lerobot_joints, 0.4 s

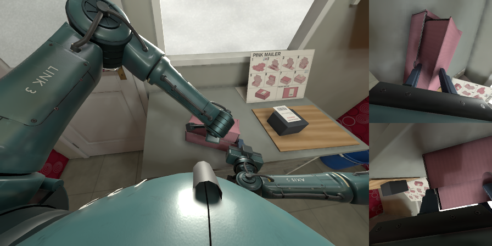R joints 54 47 -107 131 -26 -98 108, 415 -186 91, 93 -16 -34, 17 98 1, 0. L joints 109 -5 -125 104 61 -60 25, 450 -67 120, 58 -7 -81, 80 -11 58, 44. Torso joints 428. Base. Head 7 49. Camera 105 11 534, 66 8 -75, 13 -99 0
{"right_j1.pos": 53.6, "right_j2.pos": 46.8, "right_j3.pos": -106.9, "right_j4.pos": 130.6, "right_j5.pos": -25.9, "right_j6.pos": -97.8, "right_j7.pos": 107.6, "right_grip.pos": 0, "left_j1.pos": 109.0, "left_j2.pos": -5.2, "left_j3.pos": -125.0, "left_j4.pos": 103.6, "left_j5.pos": 61.1, "left_j6.pos": -59.9, "left_j7.pos": 24.9, "left_grip.pos": 40, "t1.pos": 428.1, "forward.pos": 0.0, "left.pos": 0.0, "turn_left.pos": 0.0, "pan.pos": 7.4, "tilt.pos": 48.6}

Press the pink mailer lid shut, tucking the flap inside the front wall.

{"right_j1.pos": 53.4, "right_j2.pos": 46.9, "right_j3.pos": -107.0, "right_j4.pos": 130.0, "right_j5.pos": -24.0, "right_j6.pos": -96.7, "right_j7.pos": 107.6, "right_grip.pos": 0, "left_j1.pos": 106.9, "left_j2.pos": -3.1, "left_j3.pos": -121.8, "left_j4.pos": 97.6, "left_j5.pos": 77.3, "left_j6.pos": -57.7, "left_j7.pos": 8.9, "left_grip.pos": 54, "t1.pos": 427.3, "forward.pos": 0.1, "left.pos": -0.2, "turn_left.pos": 0.0, "pan.pos": 7.6, "tilt.pos": 48.6}
